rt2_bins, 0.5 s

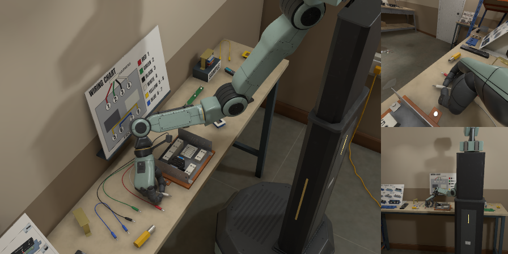R 265 522 4, -39 -15 -91, -34 94 0, 0, tips 22 43 128, 25 64 130, 8 53 77, -13 50 68. Base. Camera -427 1306 1472, 40 -56 -73, -81 -59 0

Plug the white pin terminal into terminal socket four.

0 134 132 166 121 90 117 255 128 127 128 128 129 129 128 128 130 128 129 128 128 128 128
